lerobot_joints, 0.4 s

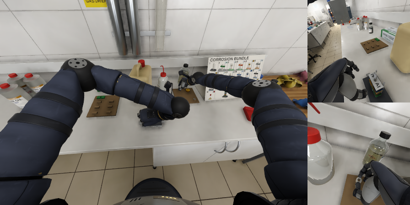R joints 88 27 -119 51 -82 25 -133, 768 -220 39, 8 36 -93, 98 -21 0, 5, tips 18 32 107, 18 60 109, 6 44 69, -10 41 61, -21 40 55. L joints 99 -1 -107 104 -94 113 24, 438 17 125, 40 2 -91, 6 -100 0, 39, tips 15 -10 124, 15 -84 125, 7 -44 74, -10 -40 66, -21 -39 60. Torso joints 680. Base. Camera 130 -3 561, 68 -2 -73, -3 -100 0
{"right_j1.pos": 88.4, "right_j2.pos": 27.4, "right_j3.pos": -118.7, "right_j4.pos": 51.0, "right_j5.pos": -81.6, "right_j6.pos": 24.8, "right_j7.pos": -133.2, "right_grip.pos": 5, "right_thumb_x.pos": 17.8, "right_thumb_y.pos": 32.1, "right_thumb_z.pos": 106.5, "right_index_x.pos": 18.5, "right_index_y.pos": 59.8, "right_index_z.pos": 108.8, "right_middle_x.pos": 6.3, "right_middle_y.pos": 43.5, "right_middle_z.pos": 68.5, "right_ring_x.pos": -9.9, "right_ring_y.pos": 40.6, "right_ring_z.pos": 61.2, "right_little_x.pos": -21.3, "right_little_y.pos": 40.1, "right_little_z.pos": 55.5, "left_j1.pos": 99.2, "left_j2.pos": -1.2, "left_j3.pos": -107.3, "left_j4.pos": 103.6, "left_j5.pos": -93.8, "left_j6.pos": 113.1, "left_j7.pos": 23.9, "left_grip.pos": 41, "left_thumb_x.pos": 14.6, "left_thumb_y.pos": -9.8, "left_thumb_z.pos": 124.3, "left_index_x.pos": 14.8, "left_index_y.pos": -83.8, "left_index_z.pos": 125.4, "left_middle_x.pos": 6.5, "left_middle_y.pos": -43.8, "left_middle_z.pos": 73.7, "left_ring_x.pos": -9.6, "left_ring_y.pos": -40.1, "left_ring_z.pos": 65.9, "left_little_x.pos": -21.3, "left_little_y.pos": -38.7, "left_little_z.pos": 59.9, "t1.pos": 679.7, "forward.pos": 0.0, "left.pos": 0.0, "turn_left.pos": 0.0}

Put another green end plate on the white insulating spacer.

{"right_j1.pos": 99.0, "right_j2.pos": 32.4, "right_j3.pos": -123.6, "right_j4.pos": 77.5, "right_j5.pos": -117.6, "right_j6.pos": 36.4, "right_j7.pos": -80.2, "right_grip.pos": 0, "right_thumb_x.pos": 17.4, "right_thumb_y.pos": 33.2, "right_thumb_z.pos": 105.1, "right_index_x.pos": 18.8, "right_index_y.pos": 55.1, "right_index_z.pos": 106.4, "right_middle_x.pos": 6.3, "right_middle_y.pos": 43.5, "right_middle_z.pos": 68.0, "right_ring_x.pos": -9.9, "right_ring_y.pos": 41.7, "right_ring_z.pos": 59.6, "right_little_x.pos": -21.1, "right_little_y.pos": 40.1, "right_little_z.pos": 54.9, "left_j1.pos": 107.1, "left_j2.pos": 6.3, "left_j3.pos": -116.9, "left_j4.pos": 114.5, "left_j5.pos": -91.9, "left_j6.pos": 103.0, "left_j7.pos": 25.5, "left_grip.pos": 40, "left_thumb_x.pos": 14.6, "left_thumb_y.pos": -9.9, "left_thumb_z.pos": 124.3, "left_index_x.pos": 14.9, "left_index_y.pos": -83.5, "left_index_z.pos": 125.4, "left_middle_x.pos": 6.5, "left_middle_y.pos": -43.8, "left_middle_z.pos": 73.8, "left_ring_x.pos": -9.7, "left_ring_y.pos": -40.1, "left_ring_z.pos": 65.7, "left_little_x.pos": -21.0, "left_little_y.pos": -39.1, "left_little_z.pos": 59.6, "t1.pos": 679.8, "forward.pos": 0.1, "left.pos": 0.0, "turn_left.pos": 0.0}
